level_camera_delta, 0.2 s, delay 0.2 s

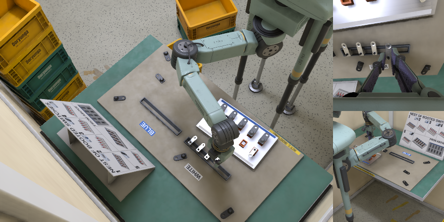R 89 1296 419, -5 100 -5, 65 0 -76, 14. Base. Camera 1376, -7 90 44, 100 8 0

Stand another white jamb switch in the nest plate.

R504488504500534499494 B500500500
